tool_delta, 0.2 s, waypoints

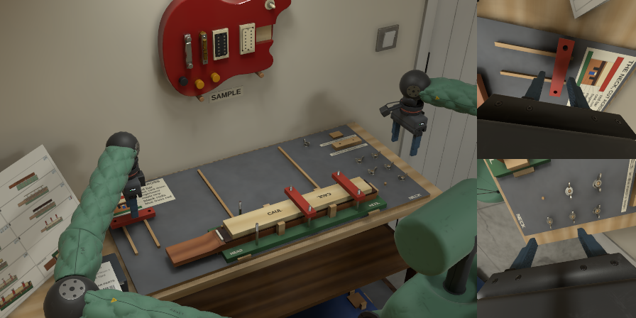R 505 1017 1529, 0 100 0, -44 0 90, 80. L -316 1079 1304, 1 100 0, -39 1 92, 44. Base. Camera 1150, -1 57 82, 100 1 0

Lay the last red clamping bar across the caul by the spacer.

R500500500 L513505501499500495500 B500500500
